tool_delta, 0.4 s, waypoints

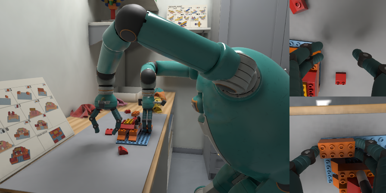R 22 297 944, 3 100 -1, -16 0 -99, 60, tips 0 -40 145, 12 36 146, -12 36 146. L -152 268 805, -1 100 -1, -100 -1 7, 53, tips 0 36 146, 12 -34 147, -12 -34 146. Base. Camera 338, 0 16 99, 100 -1 0

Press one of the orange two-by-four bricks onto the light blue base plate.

R500500491500500500512t500493500i500508500m500508500 L500500500500500500501t500500500i500500500m500500500 B500500500
